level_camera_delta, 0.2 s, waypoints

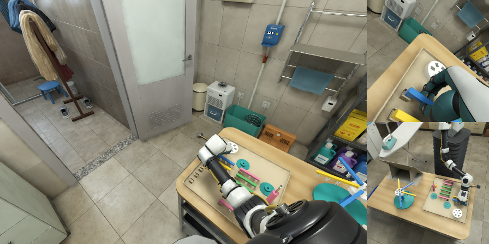R 200 743 550, 0 100 0, 64 0 77, 6, tips 15 36 124, 24 57 125, 6 57 125, -10 41 57, -21 41 52. Base. Head -30 42. Camera 790, 0 67 74, 100 0 0

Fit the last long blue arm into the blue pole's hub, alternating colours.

R501469500500500500494t503523491i498488496m499488494r499501499l500500499 B500500500
